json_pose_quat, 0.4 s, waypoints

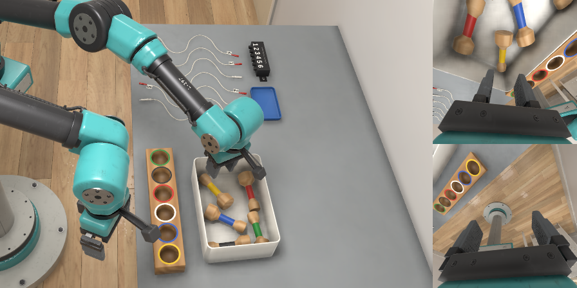R 669 -262 1067, 0 0 -100, 0 -100 0, 94. L 802 72 907, -11 -7 -99, -59 -79 12, 40. Camera 919 -656 1980, -11 59 -80, 93 33 12
{"right": {"position": [0.669, -0.262, 1.067], "rotation": [0.000, -1.000, 0.000, 0.000], "gripper": 0.094}, "left": {"position": [0.802, 0.072, 0.907], "rotation": [0.051, 0.946, -0.316, -0.040], "gripper": 0.040}}

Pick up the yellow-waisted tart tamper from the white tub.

{"left": {"position": [0.798, 0.069, 0.803], "rotation": [0.052, 0.958, -0.280, -0.038]}}
